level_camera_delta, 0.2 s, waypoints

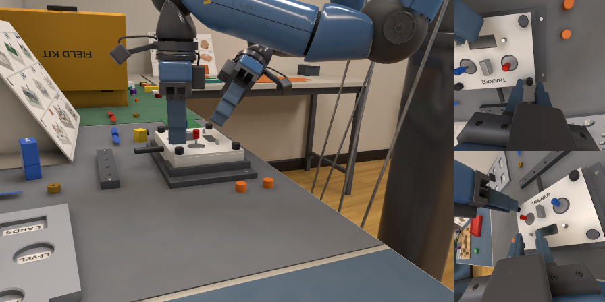R -7 142 688, -41 64 -65, -30 58 75, 25. L -79 157 588, 1 100 0, 9 0 -100, 24. Base. Camera 238, 1 30 95, 100 -3 0

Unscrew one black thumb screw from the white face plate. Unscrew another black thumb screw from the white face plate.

R498506500497518475500 L501501500500500500500 B500500500
